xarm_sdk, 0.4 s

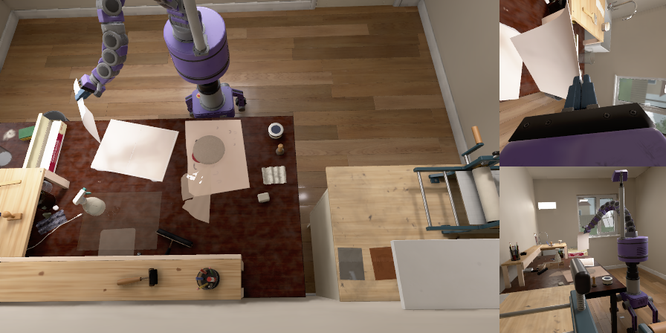R 543 428 416, 84 26 -47, 46 12 88, 6. Base. Camera -191 1326 1600, -1 -36 -93, -99 11 -3
arm.set_servo_cartesian([542.5, 428.2, 415.8, 118.2, -0.8, 106.8])
arm.set_gripper_position(51)
base.move(0.0, 0.0, 0.0)

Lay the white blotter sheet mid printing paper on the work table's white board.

arm.set_servo_cartesian([555.2, 436.3, 389.0, 119.0, -1.2, 98.2])
arm.set_gripper_position(0)
base.move(0.1, 0.1, 0.0)
